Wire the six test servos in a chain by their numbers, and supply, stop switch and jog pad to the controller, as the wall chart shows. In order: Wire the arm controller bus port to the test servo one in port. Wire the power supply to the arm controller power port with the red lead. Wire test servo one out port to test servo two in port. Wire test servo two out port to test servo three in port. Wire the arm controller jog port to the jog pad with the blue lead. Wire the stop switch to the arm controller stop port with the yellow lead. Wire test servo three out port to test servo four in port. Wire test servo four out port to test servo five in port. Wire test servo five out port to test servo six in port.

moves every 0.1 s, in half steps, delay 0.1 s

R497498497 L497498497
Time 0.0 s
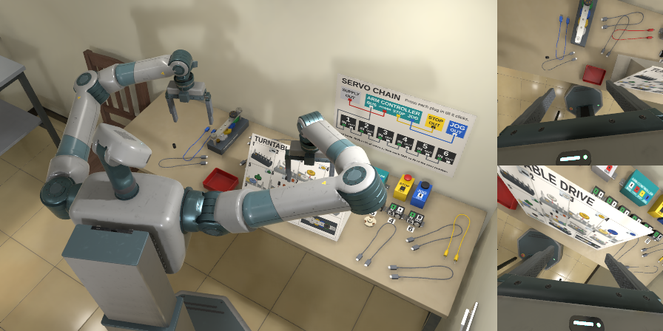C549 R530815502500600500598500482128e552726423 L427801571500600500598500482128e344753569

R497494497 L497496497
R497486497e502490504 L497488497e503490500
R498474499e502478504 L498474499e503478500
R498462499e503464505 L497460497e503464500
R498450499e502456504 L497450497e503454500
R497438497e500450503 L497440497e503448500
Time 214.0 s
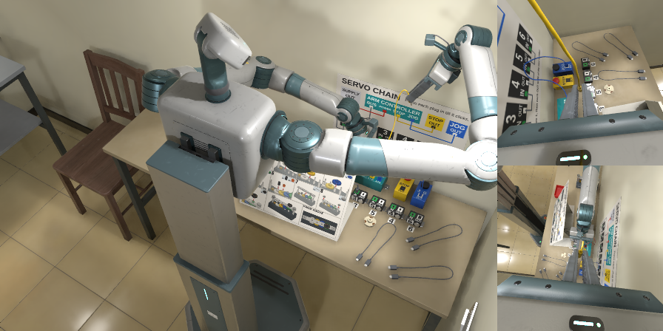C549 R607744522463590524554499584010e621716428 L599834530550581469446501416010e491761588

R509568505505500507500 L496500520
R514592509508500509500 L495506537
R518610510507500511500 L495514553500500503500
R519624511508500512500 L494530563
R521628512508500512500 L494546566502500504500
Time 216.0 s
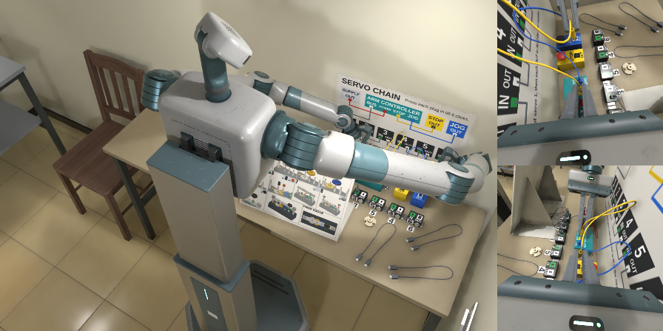C549 R625850531434562543554499584010e618761452 L599859548547583471446501416010e487773583

R496554499502500501500e476558545
R497530500e480540533
R496516499
hold
hold
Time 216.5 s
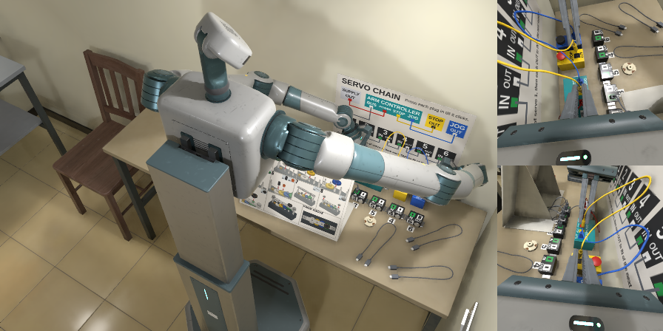C549 R625858531434561543554499584010e615768457 L599859548548583471446501416010e487774583

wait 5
R497498500 L497500497
R497502500 L497502497
R497506500 L497508497499500502500
R497510500 L496510499
R497512500500500497500 L496514499
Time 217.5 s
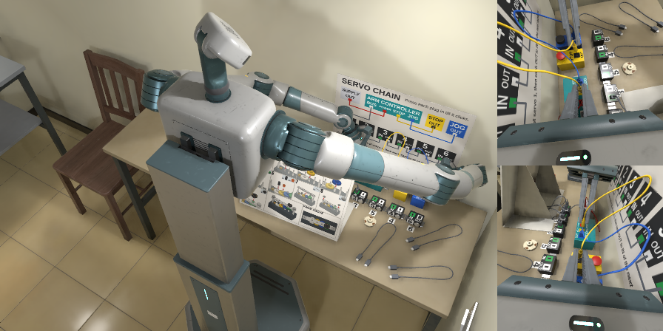C549 R625859531434561543554499584010e614769458 L599860548547583470446501416010e488774582

R496516502 L497516497
R496518502 L497518497
R496520499 L498518499
R497520497 L497524500
R496524499 L500528497
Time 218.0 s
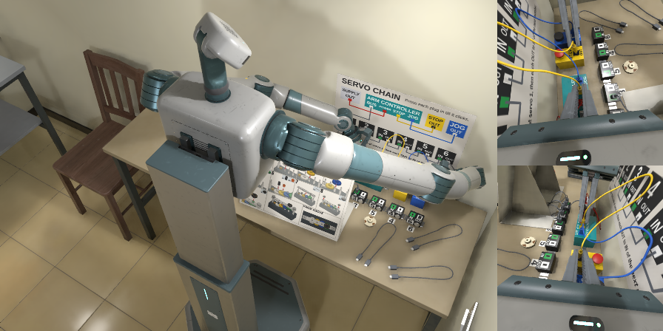C549 R625863531434562543554498584010e612772461 L599863548547583470446500416010e488776580

R496522499 L500524497
R496522499 L500524497
R497518500 L500516497
R497510500 L500514497
R497506500 L497508497e511496496
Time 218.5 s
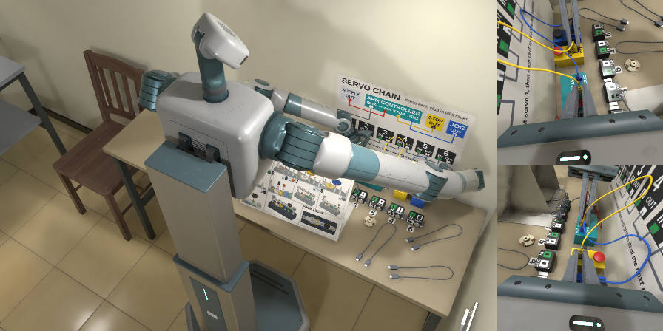C549 R625865531434561543554498584010e610775466 L599866548548583470446500416010e488778577

R498500499 L497502497e507492501
R498498499 L497500497
R498496499
L497498497
hold
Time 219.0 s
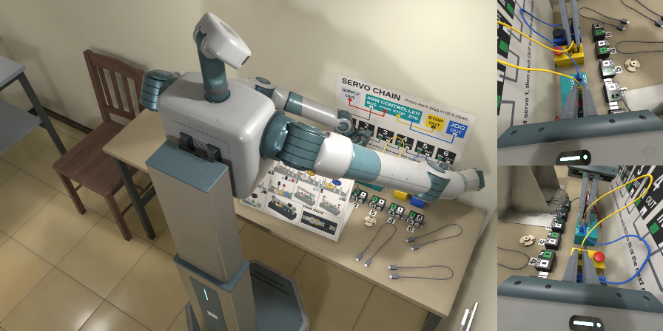C549 R625865531434562543553499585010e611774463 L599866548547583470446500416010e489777578

hold
R498496499500502500515 L497498497500500500515
R498496499500502500509 L497498497500500500510
hold
hold
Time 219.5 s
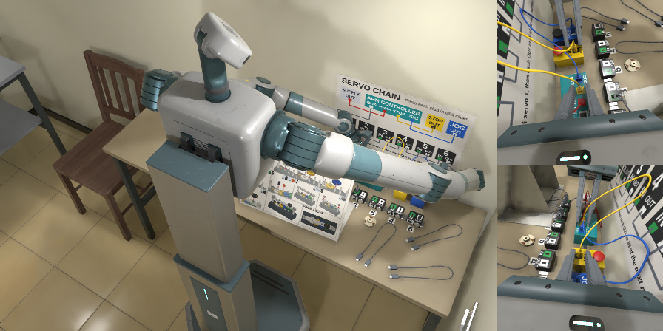C549 R625865531434562543554499584019e611774463 L599866547547583470446500416020e489777578

R496494499
R497490497 L493492502
R502482494 L489482504
R509466489 L482466509
R518450484500502497500 L474448512500500500504
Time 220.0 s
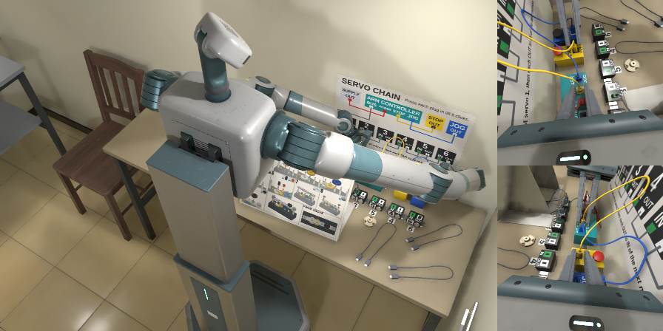C549 R626864531434562543554499584019e612772461 L598864548547583470446500416020e487775581

R524436484497506495500 L467426517
R524428484495512493500e529438438 L465408517500500500510
R523428488492520488500 L466392513
R519432490489526485503 L463386503498502499514e474436562
R512438495486532483500 L461394488e476442553
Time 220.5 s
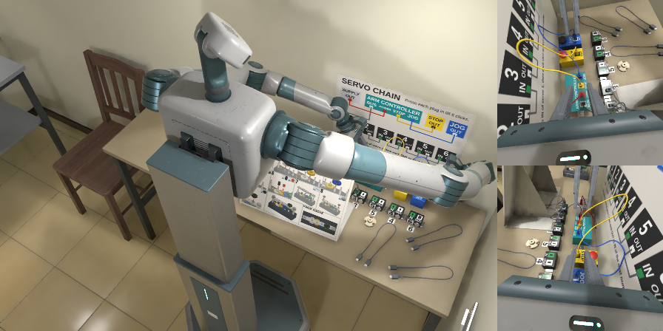C549 R631852528440566545559499581019e617761449 L593849551547583471447500415034e482767593

R508444496484534482504 L458410473498502499509e478452542
R505450497483536480500 L457434461498500499500e481470529
R504456495481538482500 L457456461498500499503e483482520
R503466490480538483500 L464476468
R501478480479538485500 L475488479
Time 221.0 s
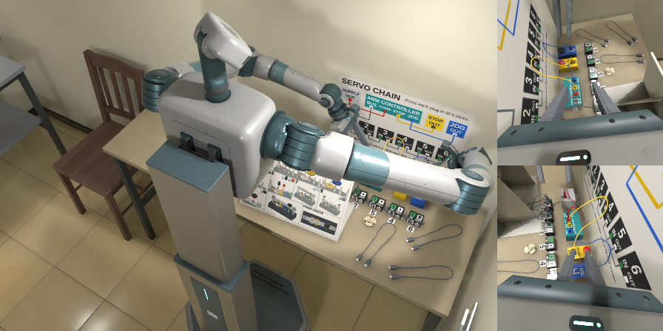C549 R634840527465580548580499560023e620742429 L583831546548582470446501416060e475757603

R497492469477538486503 L486494488
R495504459476538488500
R494512454475538489500 L495498496
R493518450474538491500
R491520448474538491500
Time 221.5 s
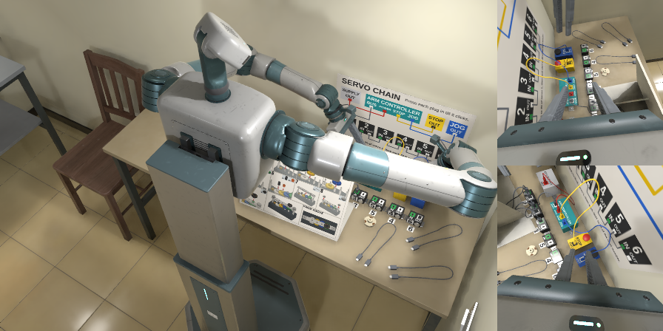C549 R634840519486591540593499536026e619736422 L581830544548582469446500416060e475757604

R491520445472538493503
R490520447471538494500
R488520446471538497500
R487520444471538497500
R487520444472538500500
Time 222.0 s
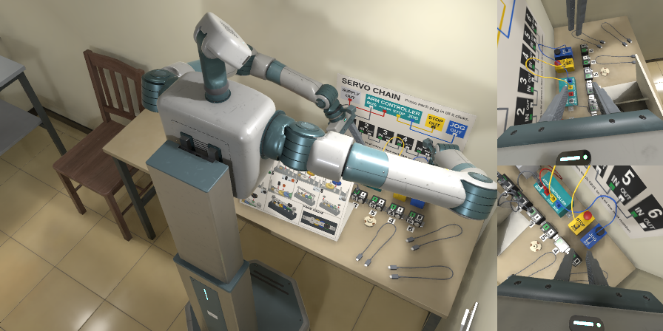C549 R632845508499598522600499508029e618735421 L581830544548582469446500416060e475757604

R485520443472538500500
R484518445472538502503
R484518445472538502500
R484518445472538505500
R482518443472538508500
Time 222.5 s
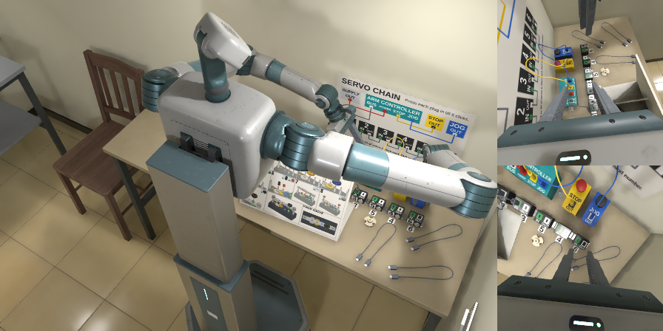C549 R629850496501600501598499479032e619737423 L581830544548582469446500416060e475757604

R479518444474538509500
R479518444473538511500
R480516446474536512504e505512525
R478516448474536512500e505510522
R478514448476536514500
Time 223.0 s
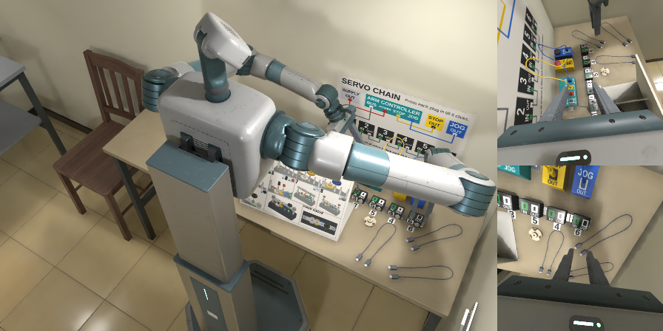C549 R625854484490598482588500452036e620740427 L581830544548582469446500416060e475757604

R477516447477538515500
R477514447477538518500
R474514450479538519500
R472510453480538520503
R468508455480538520500
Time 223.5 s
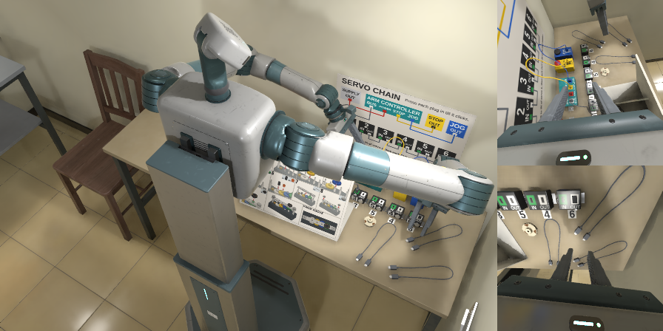C549 R621857473473592471572500431036e620742428 L581830544548582469446500416060e475757604

R466506453482536521500
R463504456484536523500
R462502455486538523500
R462500458488538524500
R462500458488538524503
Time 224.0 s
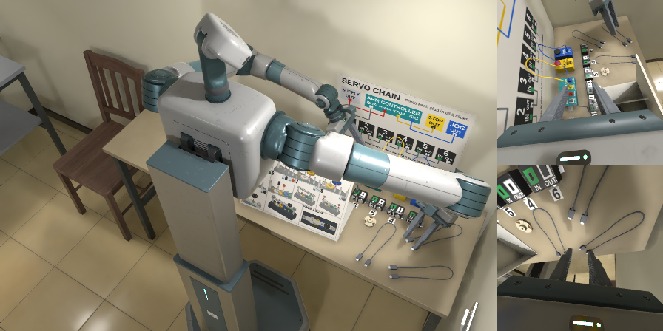C549 R614859464450582471550500413039e619745428 L581830544548582469446500416060e475757604

R462500461489536525500
R463502464491536526504
R467508467494532523500
R470516470496528520500
R477528478496522515500
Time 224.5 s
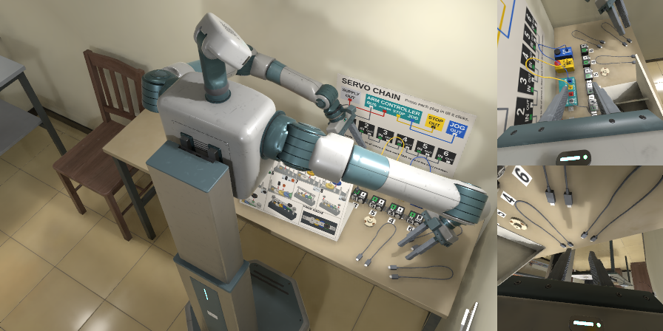C549 R606860455429568482524500403043e617749426 L581830544548582469446500416060e475757604

R483538483497516510500
R489542491498508506500e493544533
R494540495
R496530499
R496520499500500500500
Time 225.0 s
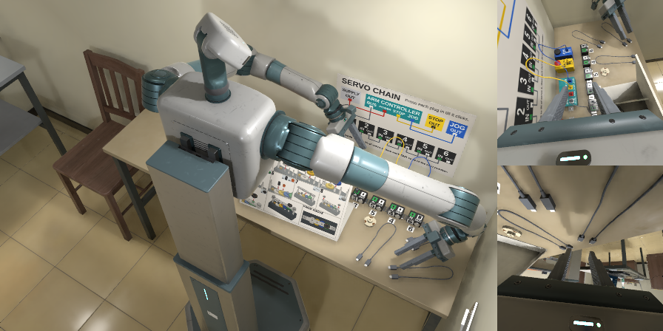C549 R603868452422562489513500401043e615757429 L581830544548582469446500416060e475757604

hold
hold
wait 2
R498498499
hold
hold
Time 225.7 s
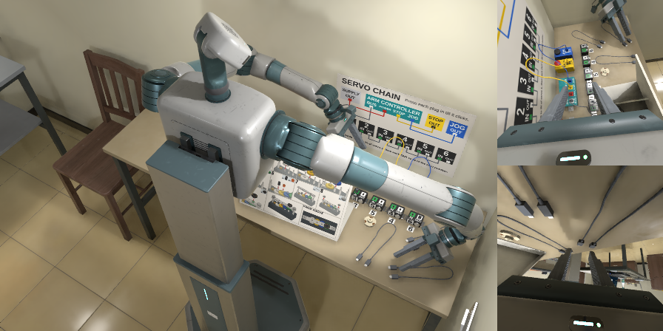C549 R603871452422562489513500401043e615760431 L581830544548582469446500416060e475757604

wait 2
R493506499500500500493
R490514499500498500484
R486524501 L497500500
R486530501501496498500
R487530500
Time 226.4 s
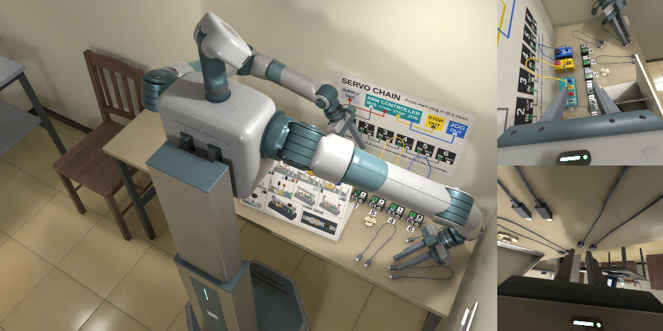C549 R602874452422561489514500401027e614763433 L581830544548582469446500416060e475757604

R490526499
R493516499
R496508499
hold
hold
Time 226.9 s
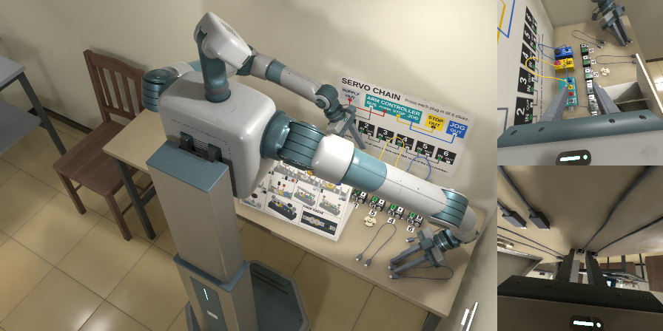C549 R601879452422562488515500401027e613766434 L581830544548582469446500416060e475757604

hold
R497500500500500500472
hold
hold
hold
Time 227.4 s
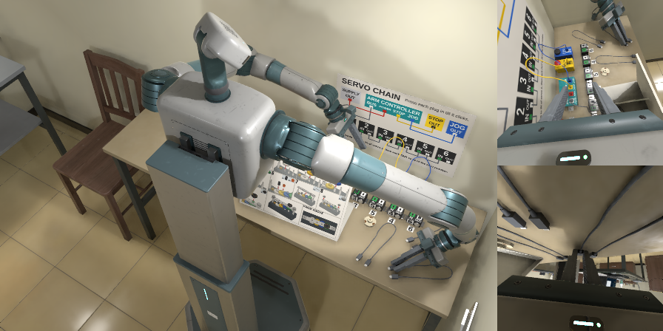C549 R601879452422561488515500401014e613766434 L581830544548582469446500416060e475757604

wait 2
R496492499
R496484499
R498466499500498497500
R498450499500496497500
R501432496502490494500
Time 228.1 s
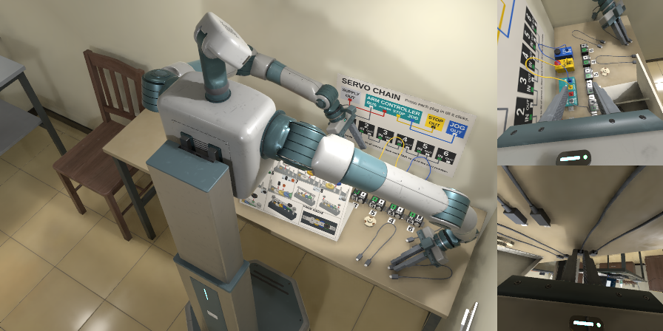C549 R601876452423562487516500401014e614761431 L581830544548582469446500416060e475757604

R504418493502484491500
R508408491504476485500
R510404488504470483500
R512402486507466480500
R513400487510464479500
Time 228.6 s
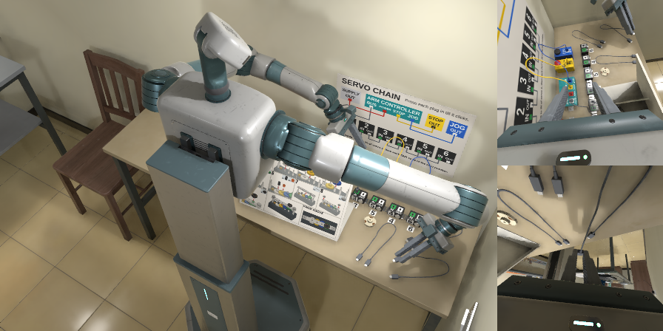C549 R602860451431569479529500404014e616746422 L581830544548582469446500416060e475757604

R514400486510462479500
R515400489511460481500
R515400489511460481500
R516400490514460480500
R515398489515462482500
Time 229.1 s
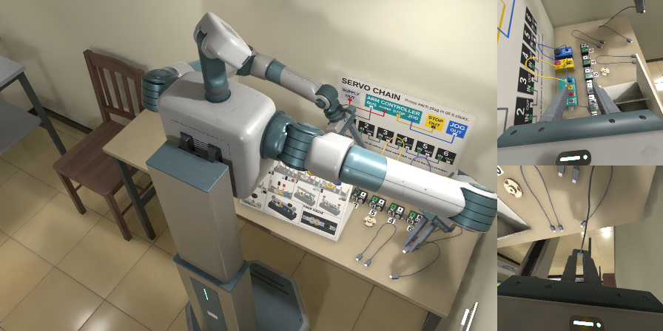C549 R606836448454582467558500419014e613727406 L581830544548582469446500416060e475757604

R516398490516460484500
R515398492516460484500e467460443
R515396492517460486500e462466442
R514396493516460487500
R514396493517460489500
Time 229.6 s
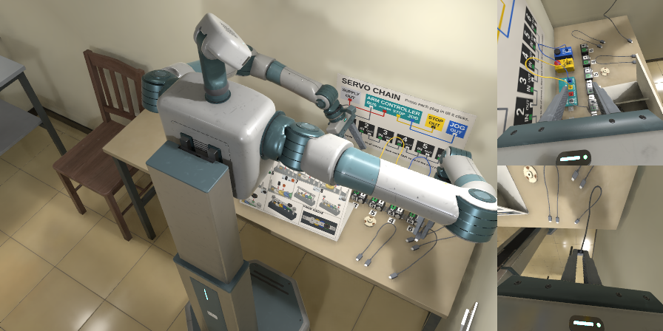C549 R610816446473590467578500437014e606718395 L581830544548582469446500416060e475758604

R511396493519460490500
R512396495519460490500
R511396496521460491500
R510400501521460494500e455486454
R507408511519460495500e467500467
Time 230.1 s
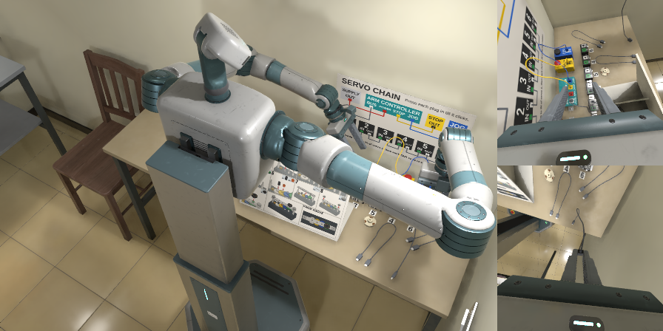C549 R614794445491596475593499464013e595711382 L581830544548582469446500416060e475757604

R502418525519462495500
R499432541518464497500
R493444555518466500500 L498498499
R489454566518468500500
R487462575518468500500
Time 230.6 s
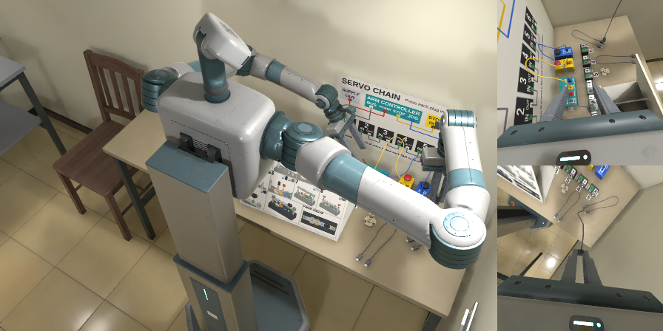C549 R615777451499599488600500492013e590711378 L581830544548582469446500416060e475757604

R484466578517468501500
R483466580517468501500
R483464580517468501500
R481466578517468504500
R481466578517470504500
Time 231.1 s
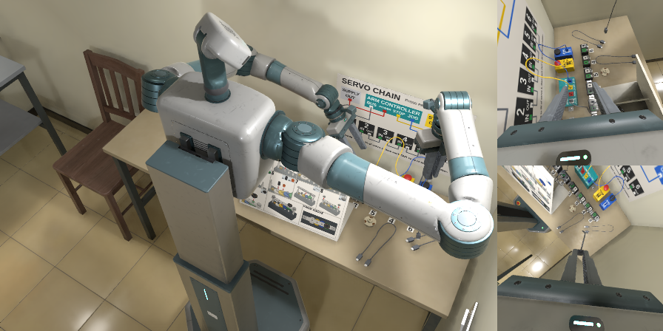C549 R613769468500600501599500517013e598714384 L581830544548582469446500416060e475757603

R481466578516470506500
R481464578516470506500
R481464578516468506500
R480464577518468507500
R480464577516468508500
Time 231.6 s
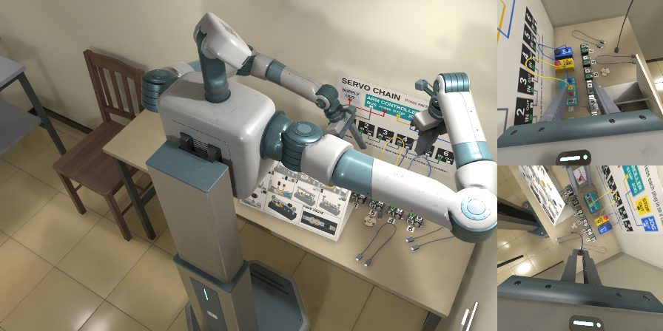C549 R609761487494599514591500542013e608717397 L581830544548582469446500416060e475757603

R480464577515468507500
R480464577514468509500
R480466577514470509500 L493496499
R478464576514470512500 L489494501498500499511
R478464576514470512500 L480490502
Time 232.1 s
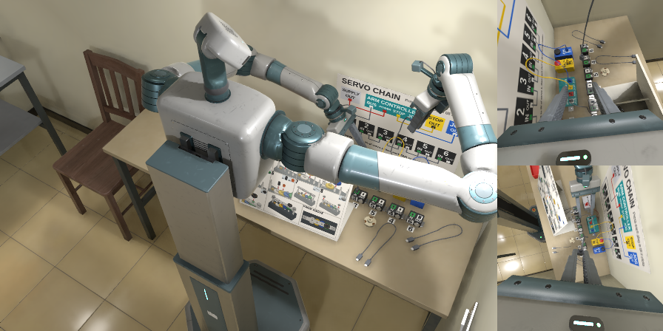C549 R606754504483596521578500562013e616719412 L581830544548582469446500416060e474757604

R477464574512468510500 L474486499498500499523
R478464573512468510500e527502577 L480490493e488498508
R478464570512470510500 L490498484500500500514e505500497
R481470560509476511500 L509508476
R483476548508480509500 L522514471500500500506
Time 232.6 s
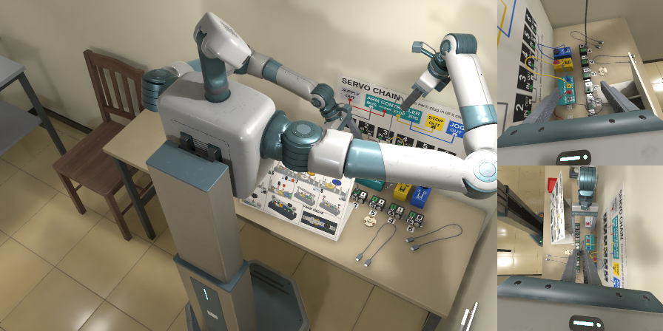C549 R602746521469592524561500579013e622719428 L578829543548582469446500416102e473757605

R487482534505486507500 L527518473
R490486521505490504500 L524516478
R494490510 L513508487
hold
L498498499
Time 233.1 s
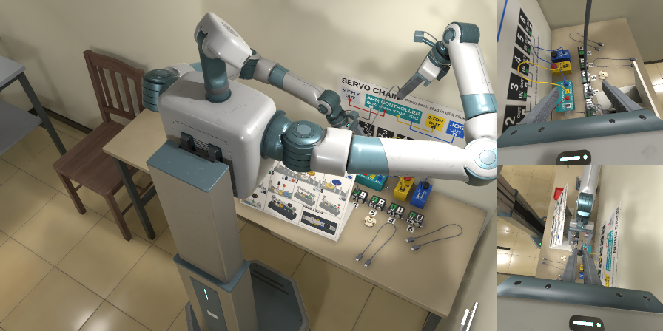C549 R601744527463590524554500584013e623720434 L583832538548582469446499416108e478760600

hold
hold
hold
hold
R496498499
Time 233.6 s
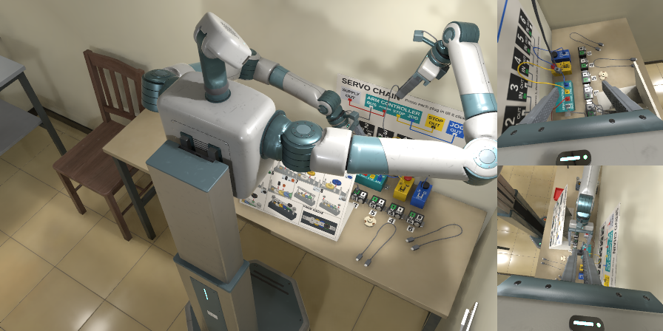C549 R601743527463590524554500584013e623720434 L583832538548582469446500416108e478760600

R496500499
hold
hold
hold
hold
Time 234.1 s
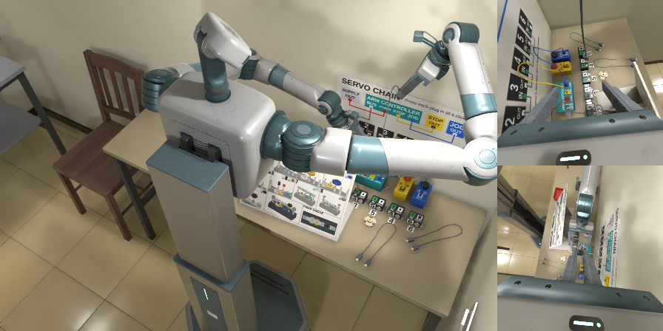C549 R601744527463590524554500584013e623720434 L583832538548582469446500416108e478760600

hold
hold
hold
hold
hold
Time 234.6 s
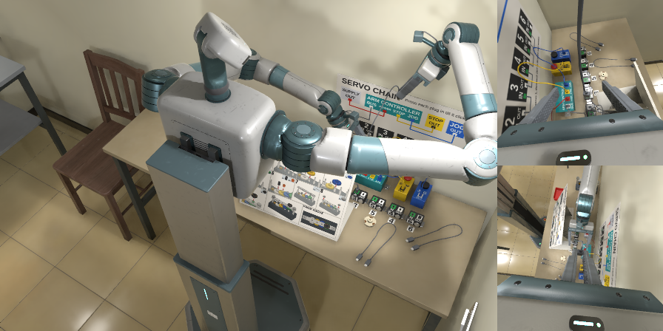C549 R601744527463590524554500584013e623720434 L583832538548582469446500416108e478760600

hold
hold
hold
hold
hold
